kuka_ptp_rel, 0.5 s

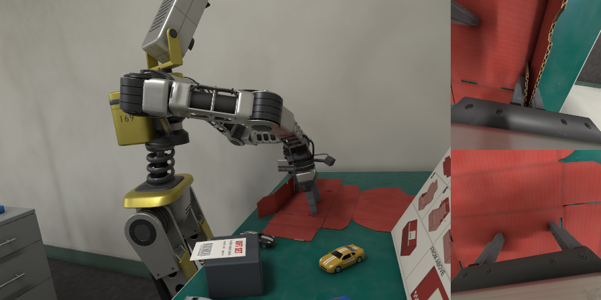R joints 76 -4 -113 66 73 -65 93, 459 55 17, 18 -4 -98, -22 -97 0, 95. L joints 32 40 -49 99 49 -93 -67, 407 219 19, 0 1 -100, -94 35 1, 9. Torso joints 451. Base. Camera 365 -881 379, -19 97 -16, 98 17 -13

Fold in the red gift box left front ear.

R: PTP_REL {A1 0.77, A2 0.55, A3 1.33, A4 0.20, A5 0.41, A6 -1.81, A7 3.07}
R: GRIP(96.0)
L: PTP_REL {A1 -1.76, A2 0.07, A3 0.20, A4 2.86, A5 -1.04, A6 -0.94, A7 5.31}
L: GRIP(0.0)
